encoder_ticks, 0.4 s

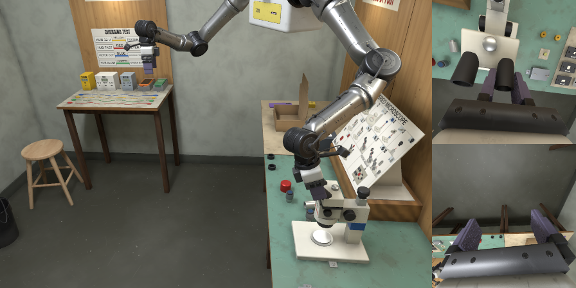R joints 35 25 -26 95 -141 114 51, 541 -253 1204, 1 0 -100, -39 -92 -1, 94. L joints -6 58 -12 78 48 -86 -31, 285 630 1020, -32 19 -93, 50 86 0, 31. Torso joints 668. Base. Camera 836 1172 1587, -34 -80 -49, -91 41 -3
2450,2338,1749,3126,443,3348,2631,94,1979,2708,1908,2935,2595,1072,1691,31,668,0,0,2048

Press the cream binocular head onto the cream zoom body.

2449,2339,1749,3127,443,3348,2631,94,1988,2698,1899,2917,2588,1076,1683,1,668,0,0,2048
